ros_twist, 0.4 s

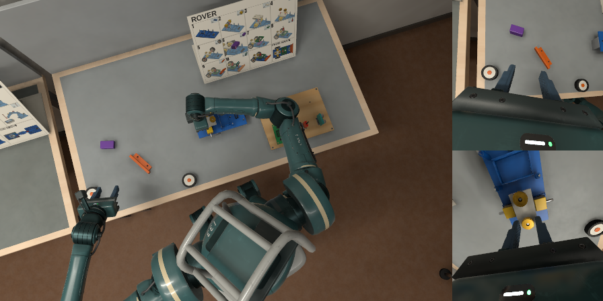R 482 -73 889, 0 0 -100, -97 23 0, 31. L 402 332 974, 56 -25 -79, -41 -91 0, 50. Base. Camera 167 -7 2008, 15 -9 -99, -49 -87 0

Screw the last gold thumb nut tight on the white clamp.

right_twist: {linear: {x: 0.001, y: 0.000, z: -0.001}, angular: {x: 0.01, y: 0.01, z: 1.52}}
right_gripper: {position: 0.031}
left_twist: {linear: {x: 0.000, y: 0.000, z: 0.000}, angular: {x: 0.00, y: 0.00, z: 0.00}}
left_gripper: {position: 0.050}
cmd_vel: {linear: {x: 0.000, y: 0.000}, angular: {z: 0.000}}
